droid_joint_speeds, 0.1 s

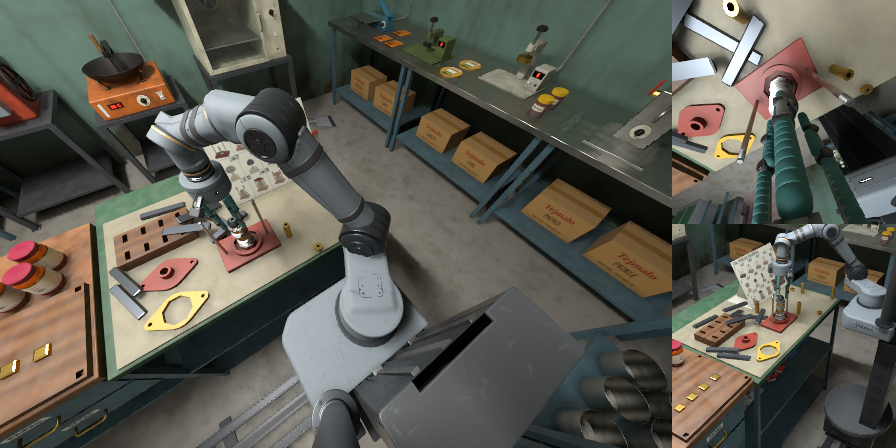R joints 32 -72 31 83 -22 78 8, 505 176 173, 0 0 -100, 17 -99 0, 46. Torso joints 724. Base. Camera -1 129 746, 46 -31 -83, -56 -83 0

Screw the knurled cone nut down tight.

[0.00, 0.00, 0.00, 0.00, 0.00, 0.00, 0.00, 0.80, 0.000, 0.000, 0.000, 0.00]
